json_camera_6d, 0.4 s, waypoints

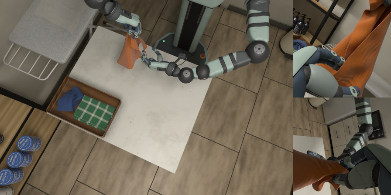R -53 -242 768, 5 50 86, 99 -13 2, 0, tips 9 36 105, 20 39 104, 1 43 105, -8 36 47. L 10 -210 914, -42 -85 32, 91 -41 11, 35, tips 12 -15 105, 20 -62 106, 5 -63 105, -8 -34 55. Base. Camera 1065, -1 -27 -96
{"right": {"position": [-0.053, -0.242, 0.768], "rotation": [-0.117, -0.856, 0.504, 0.992, -0.127, 0.016], "gripper": 0.000, "thumb": [0.009, 0.036, 0.105], "index": [0.020, 0.039, 0.104], "middle": [0.001, 0.043, 0.105], "ring": [-0.008, 0.036, 0.047]}, "left": {"position": [0.010, -0.210, 0.914], "rotation": [-0.042, -0.339, -0.940, 0.905, -0.411, 0.108], "gripper": 0.035, "thumb": [0.012, -0.015, 0.105], "index": [0.020, -0.062, 0.106], "middle": [0.005, -0.063, 0.105], "ring": [-0.008, -0.034, 0.055]}, "base": [0.000, 0.000, 0.000]}

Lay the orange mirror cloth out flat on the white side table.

{"right": {"position": [-0.053, -0.242, 0.768], "rotation": [-0.118, -0.856, 0.503, 0.992, -0.127, 0.016], "gripper": 0.000, "thumb": [0.015, 0.057, 0.095], "index": [0.016, 0.029, 0.100], "middle": [0.005, 0.032, 0.100], "ring": [-0.008, 0.035, 0.048]}, "left": {"position": [0.005, -0.213, 0.915], "rotation": [-0.043, -0.340, -0.940, 0.905, -0.412, 0.108], "gripper": 0.017, "thumb": [0.012, -0.025, 0.105], "index": [0.020, -0.052, 0.106], "middle": [0.005, -0.055, 0.105], "ring": [-0.008, -0.034, 0.056]}, "base": [0.000, 0.000, 0.000]}
